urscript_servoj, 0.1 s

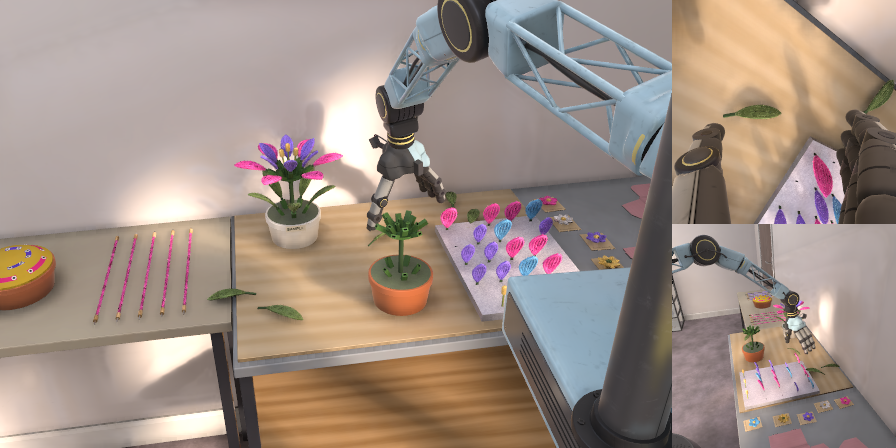R joints -22 73 -13 59 8 43 72, 930 214 89, 14 -7 -99, 50 -86 13, 152, tips 0 -93 176, 30 90 178, 0 90 178, -30 90 178. Torso joints 664. Camera -433 467 864, 86 -6 -51, -9 -100 -3
servoj([-0.3805, 1.2759, -0.2235, 1.0246, 0.1464, 0.7444, 1.2646])
rq_move(0)
set_thumb([0.000, -0.093, 0.176])
set_index([0.030, 0.090, 0.178])
set_middle([0.000, 0.090, 0.178])
set_ring([-0.030, 0.090, 0.178])
set_torso([0.664])

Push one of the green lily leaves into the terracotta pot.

servoj([-0.3750, 1.2716, -0.2119, 1.0518, 0.1401, 0.7125, 1.2290])
set_thumb([0.000, -0.092, 0.176])
